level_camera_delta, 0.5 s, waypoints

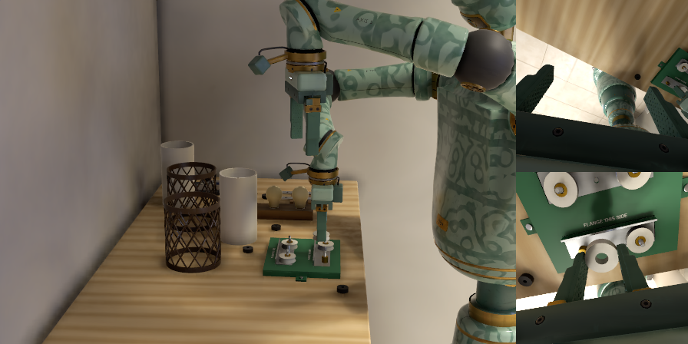R 145 619 1648, 1 100 1, 10 -1 100, 36. L 79 314 1285, 0 100 0, -16 0 99, 110. Base. Camera 1593, 0 28 96, 100 0 0

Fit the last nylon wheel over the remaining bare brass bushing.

R493512470499500501492 L501500500 B500500500
